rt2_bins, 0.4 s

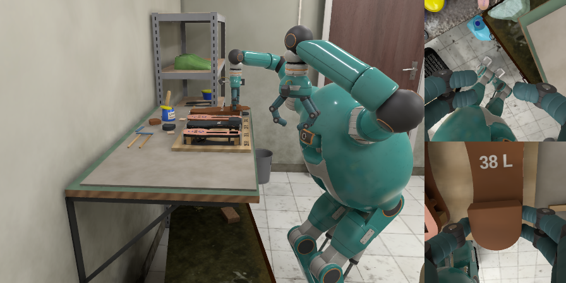R 314 -450 100, 1 0 -100, -34 -94 0, 48, tips 0 -32 145, 12 33 146, -12 32 146. L 367 273 199, 0 0 -100, 65 -76 0, 35, tips 0 27 130, 12 -26 131, -12 -26 131. Base. Camera 786 1087 466, -21 -92 -33, -97 23 -1

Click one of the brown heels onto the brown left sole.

0 128 128 121 128 128 128 190 128 128 128 128 128 128 128 128 128 128 128 128 128 128 128 184 128 128 128 128 128 128 128 128 128 128 128 128
